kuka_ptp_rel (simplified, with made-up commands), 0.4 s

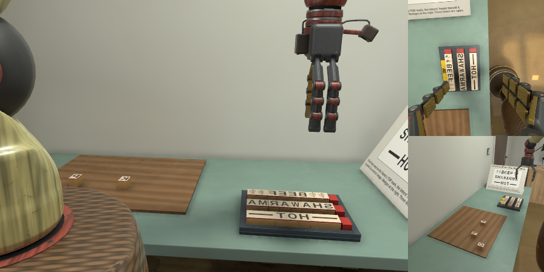R joints 66 10 26 92 0 53 -141, 257 -508 242, 0 1 -100, -96 26 0, 120. Torso joints 231. Base. Camera -392 -195 386, 96 -14 -25, -14 -99 0

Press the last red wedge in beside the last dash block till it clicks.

END
